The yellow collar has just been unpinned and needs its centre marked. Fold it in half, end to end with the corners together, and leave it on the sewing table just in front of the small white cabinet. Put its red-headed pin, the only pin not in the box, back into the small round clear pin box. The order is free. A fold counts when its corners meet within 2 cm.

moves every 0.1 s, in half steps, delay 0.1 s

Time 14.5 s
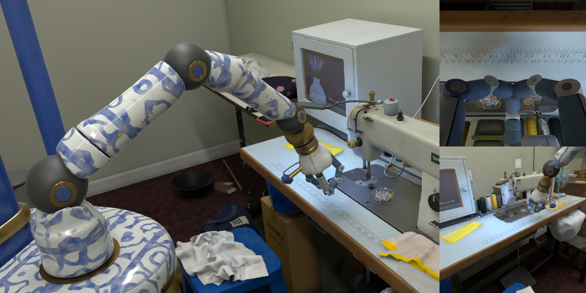C523 R557664536540590515510479597000t500493633i507503633m494504633e480558489

R544502480512500468500
R553502486508500476500
R571504491504500488500
R582506494
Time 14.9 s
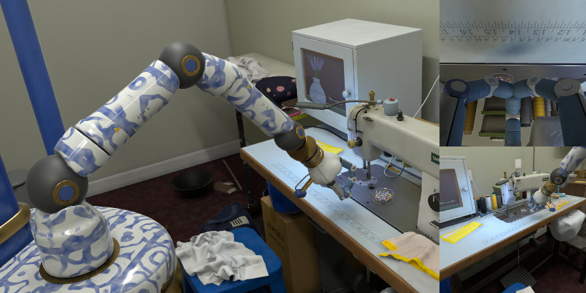C523 R568664532559578523505469595000t500493633i507503633m494504633e478560494

R584504497
R573508502
R553518504
R528518503
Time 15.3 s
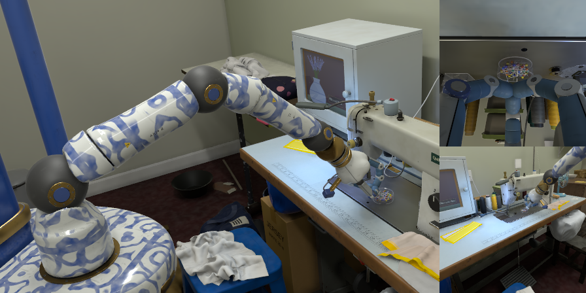C523 R586666532559577523504468595000t500493633i507504633m494504633e489573485

R511508502
hold
hold
R499500498t500506496i492495494m509495493
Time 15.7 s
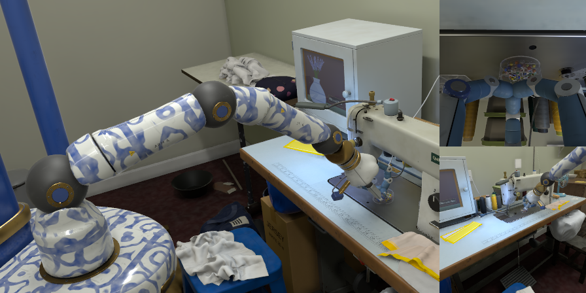C523 R590668532560577523504468595000t500493633i507503633m494504633e491579484

R499500496t500502499i497498498m503498498
Rt500499500i501500500m499500500
R497496499t500498500i501501500m499501500
R489488498t500498500i502502500m498501500
